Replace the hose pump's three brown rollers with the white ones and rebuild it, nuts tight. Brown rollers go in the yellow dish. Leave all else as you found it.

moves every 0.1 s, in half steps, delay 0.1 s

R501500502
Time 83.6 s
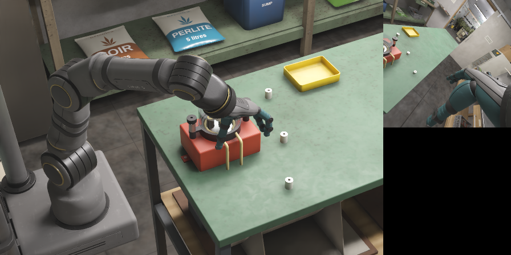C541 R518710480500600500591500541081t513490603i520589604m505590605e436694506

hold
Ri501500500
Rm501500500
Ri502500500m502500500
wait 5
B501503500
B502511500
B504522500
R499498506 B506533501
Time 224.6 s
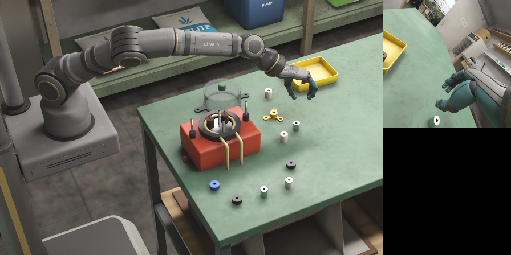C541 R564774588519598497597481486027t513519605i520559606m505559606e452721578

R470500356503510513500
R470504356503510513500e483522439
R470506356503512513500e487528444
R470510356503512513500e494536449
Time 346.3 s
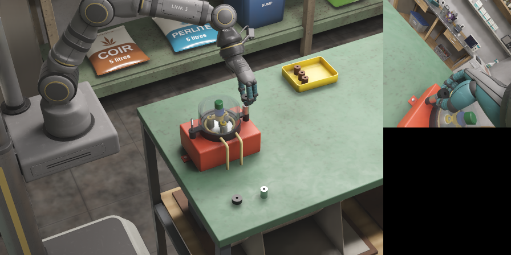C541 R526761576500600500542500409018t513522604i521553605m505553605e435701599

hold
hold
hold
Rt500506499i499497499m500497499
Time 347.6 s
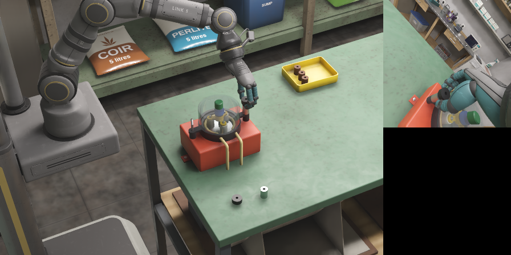C541 R526763576500600500542500409028t512519604i521559606m505559605e436701599

R502500503i499501500
R516498521
R525496539
R512496529
R488498507m501498499
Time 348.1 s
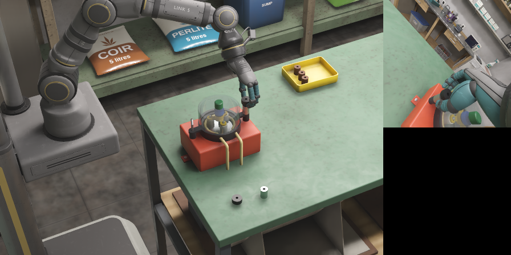C541 R528762579500600500542500409030t512519604i520560606m505563606e438703600

R465498494
R456498489m500494499
R470498468m499492498
R494500449m499490498
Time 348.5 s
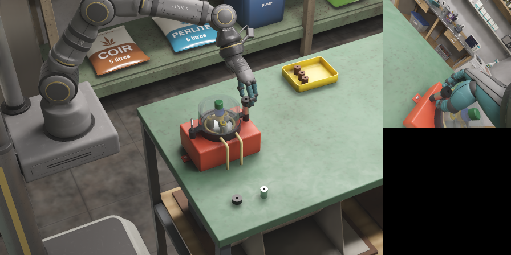C541 R525762578500600500542500409033t512519604i521565606m506564606e433700599

R517500459i499493499
R533502484i500497499m499500500
R545500503m500503501
R551500511t503503500i500501500
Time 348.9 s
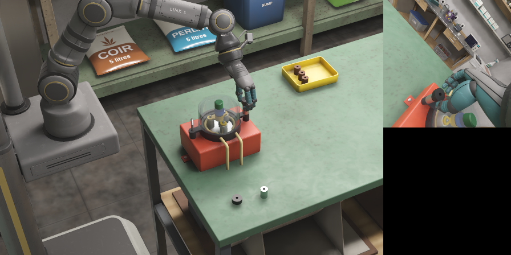C541 R526762573500600501542501409030t509515605i520559605m505557605e437702598

R534500534t506506500
R508502552t506510499e503502510
R478500543t503506499e479486506
R460500513499500498500t500501500
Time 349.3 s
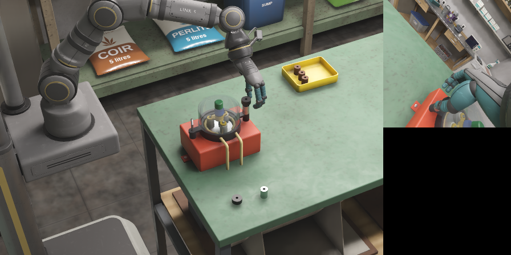C541 R530762579500600500542500409027t514520604i520559605m505559605e439703600

R454500496
R452500487m499497499
R470500468t499499500m498493498
R492500448m499492498
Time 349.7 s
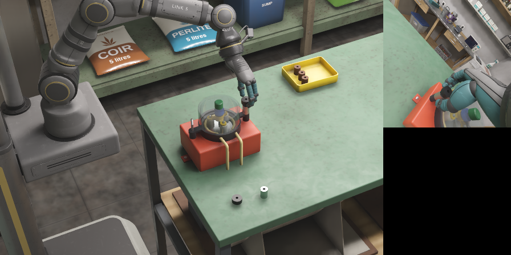C541 R524762578501600500542500409033t513519605i521565606m506564606e433700599

R518500458i498493500m500495499
R535500483i499497500m500499500
R548502503i500499500m500501500
R550502512t503503500
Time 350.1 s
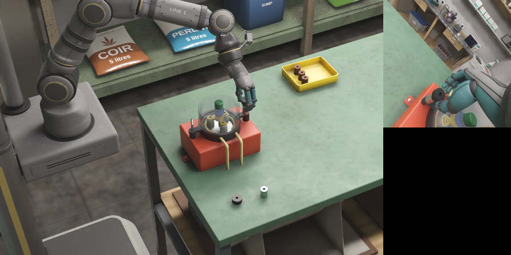C541 R526762573500600500542500409031t509515605i520559606m505558605e437702598

R533502533t506507500
R506502551t506510500
R478500540t502506500
R462498517t500501500
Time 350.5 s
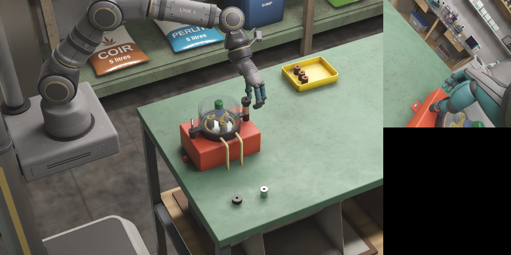C541 R530763579500600500542500409026t514520605i520559605m505559605e439703600

R454498496t499499500
R453500488
R470500468m499494499
R494500449m499492499
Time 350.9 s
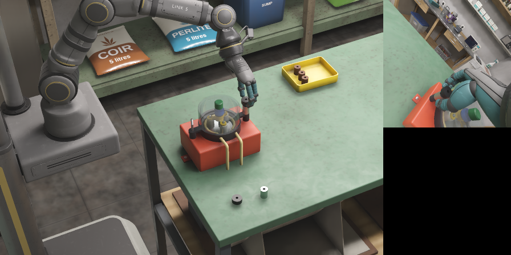C541 R524762577501600500542500409031t513520605i521565606m505562605e433700599

R517500459i498494499
R535500483m500499500
R545500503i500499500m501502500
R551502511i500501500
